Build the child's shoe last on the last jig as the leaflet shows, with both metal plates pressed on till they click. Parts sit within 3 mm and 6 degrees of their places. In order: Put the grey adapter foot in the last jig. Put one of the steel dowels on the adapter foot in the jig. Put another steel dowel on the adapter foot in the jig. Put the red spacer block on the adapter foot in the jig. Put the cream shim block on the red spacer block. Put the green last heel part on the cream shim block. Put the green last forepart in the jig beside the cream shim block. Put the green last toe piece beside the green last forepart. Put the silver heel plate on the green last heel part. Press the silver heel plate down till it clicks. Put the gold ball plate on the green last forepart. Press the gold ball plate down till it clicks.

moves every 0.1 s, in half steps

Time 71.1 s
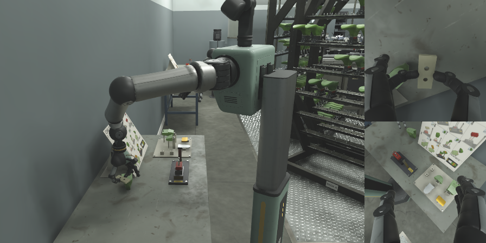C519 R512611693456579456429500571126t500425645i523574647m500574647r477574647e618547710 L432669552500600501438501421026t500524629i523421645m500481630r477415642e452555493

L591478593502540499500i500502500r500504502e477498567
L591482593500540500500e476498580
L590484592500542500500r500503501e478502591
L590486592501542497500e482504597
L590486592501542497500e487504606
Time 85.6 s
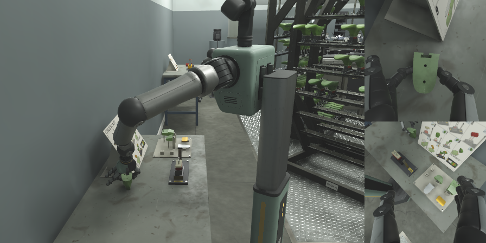C519 R512611693456579456429500571126t500425645i523574647m500574647r477574647e618547710 L430681574488588546597500526042t500531645i523406636m500471646r477406637e460571483

Lr500506504
hold
Li500503502r500505503
L502496499i500504502
L502488499
L502476499r500503501
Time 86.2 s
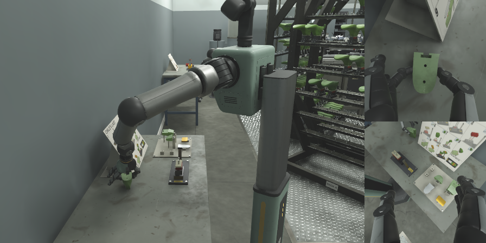C519 R511611693456579456429500571126t500425645i523574647m500574647r477574647e618547710 L430679574487588546597500526042t500531645i523415642m500471646r477415642e460570483

L502460499i500504502
L501444497i500504502r500503501
L502426499i500504502r500504502
L502410499i500504502r500505502e504460481
L502398499e506456480
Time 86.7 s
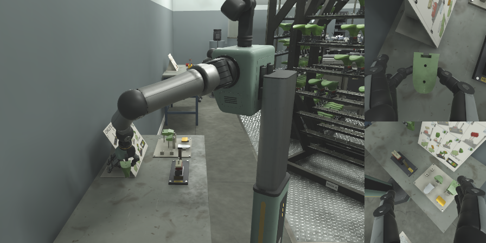C519 R512611693456579456429500571126t500425645i523574647m500574647r477574647e618547710 L430663574487588546597500526042t500531645i523419644m500471646r477420644e462563477

L501392502
L503406501
L502424499
L500448500501500497500e502494496
L500466500e503512498
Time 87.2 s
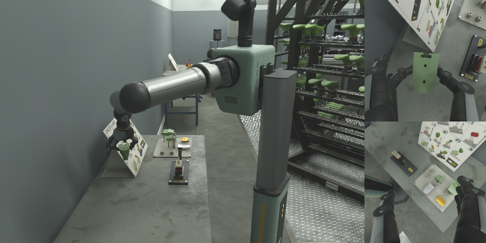C519 R512612693456579456429500571126t500425645i523574647m500574647r477574647e618547710 L430640574488588546597500526042t500531645i523421645m500471646r477422645e464556472

L502482499
hold
hold
hold
hold
B499496501
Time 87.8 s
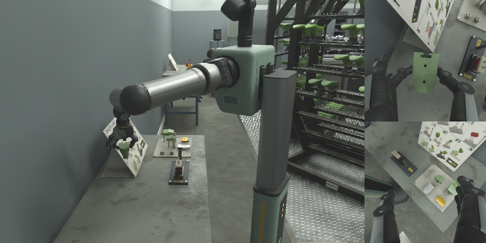C519 R512611693456579457429500571126t500425645i523574647m500574647r477574647e618547710 L430638574488588547597499526042t500531645i523421645m500471646r477422645e465557472

B498490503
B497483504
B496476506
B495470508
B494463510
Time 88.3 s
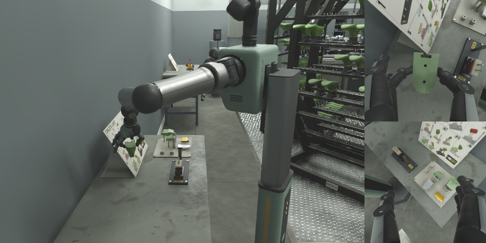C519 R517611701457579456428500569126t500425645i523574647m500574647r477574647e623547718 L438638579487588546596499528042t500531645i523421645m500471646r477422645e474557478

B493458511
B493453512
B492448513
B491443515
B490439516
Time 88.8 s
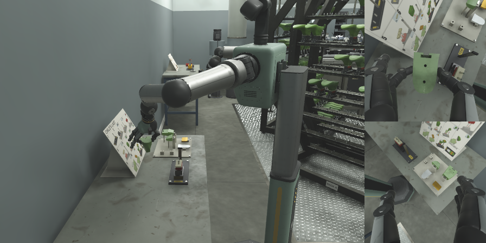C519 R527611717459579454425500566126t500425645i523574647m500574647r477574647e633547741 L454639592485588546595499532042t500531645i523421645m500471646r477422645e496557493

B490436516
B490435517
B489432518
B489432518
B489430518
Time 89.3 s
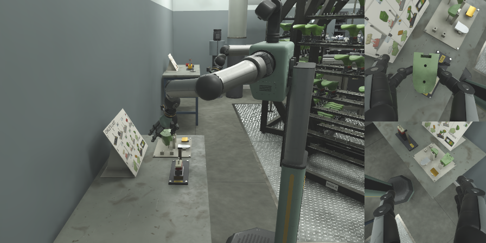C519 R543611744463579451420500560126t500425645i523574647m500574647r477574647e646547772 L479638614482588544592499539042t500531645i523421645m500471646r477422645e525557516

B490432518
B490434517
B489434517
B490436516
B491441515
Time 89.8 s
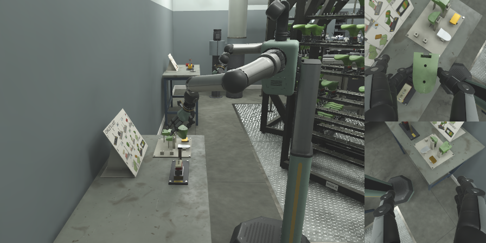C519 R556611770466579448416500555126t500425645i523574647m500574647r477574647e656547805 L501638636479588543589500545042t500531645i523421645m500471646r477422645e553557541

B491445514
B492450513
B493454512
B493460511
B494466509
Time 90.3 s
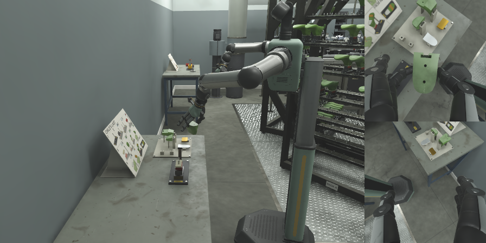C519 R564612788469579447414500551126t500425645i523574647m500574647r477574647e663547829 L515638652477588542587500549042t500531645i523421645m500471646r477422645e573557560

B496472507
B497478506
B497485504
B498493502
hold
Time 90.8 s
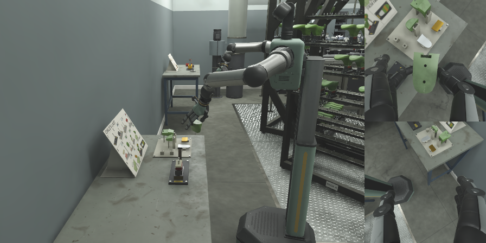C519 R566612795469579446413500549126t500425645i523574647m500574647r477574647e665547838 L519638657476588541586500551042t500531645i523421645m500471646r477422645e580557568

hold
hold
hold
hold
hold
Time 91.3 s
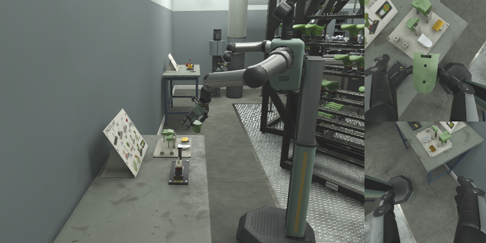C519 R566611794469579446413500549126t500425645i523574647m500574647r477574647e665547838 L519639656476588542586499551042t500531645i523421645m500471646r477422645e580557568

hold
hold
hold
L500498487
L499498477500502500500
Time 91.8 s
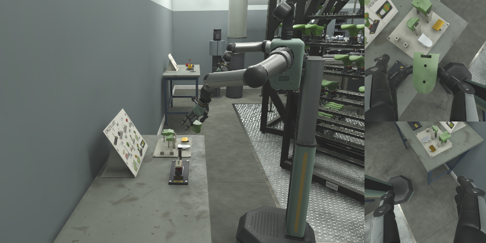C519 R566611794469579446413500549126t500425645i523574647m500574647r477574647e665547838 L519638656476588542586499551042t500531645i523421645m500471646r477422645e580557568

L496496459500504500500
L492496442500506500500
L488496422500510500500
L485496404500514500500
L484498388500518500500
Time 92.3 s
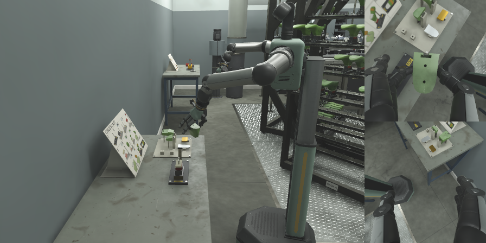C519 R566611794469579446413500549126t500425645i523574647m500574647r477574647e665547838 L516638638480588543590499544042t500531645i523421645m500471646r477422645e588554562

L481500380500524500500
L479502374500530500500
L480506376500532500500
L480512383500536500500
L480520391498538501500e441510538
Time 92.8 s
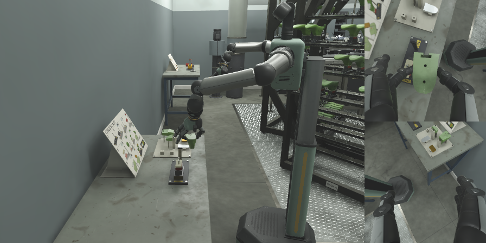C519 R566611794469579446413500549126t500425645i523574647m500574647r477574647e665547838 L509641601494587548599499513042t500531645i523421645m500471646r477422645e587554563

L486530414498534501500e431508547
L490534440499530503500
L496534468498520501500
L501526489
L504514501498502501500
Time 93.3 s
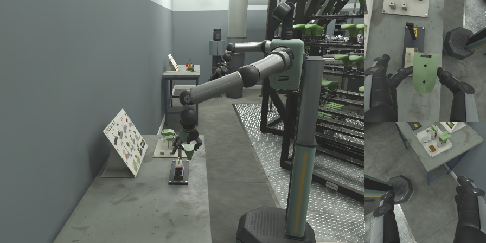C519 R566612794470579446413500549126t500425645i523574647m500574647r477574647e665547838 L507649590503587549600500495042t500531645i523421645m500471646r477422645e573558573

hold
hold
hold
hold
hold
